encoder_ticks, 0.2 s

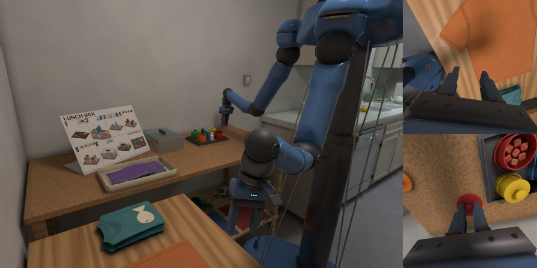R joints 61 25 82 0 -101 -1, 332 -675 97, 5 -9 -99, 87 50 0, 19. L joints 46 15 102 5 -112 -128, 404 529 123, 12 1 -99, 99 10 12, 47. Torso joints 759. Base. Camera 516 1019 516, -1 -96 -29, -100 0 2
2746,2333,2984,2049,894,2036,19,2575,2219,3211,2105,777,587,47,759,0,0,2048

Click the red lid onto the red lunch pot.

2745,2332,2976,2049,902,2037,13,2575,2217,3204,2104,786,587,47,766,0,0,2048
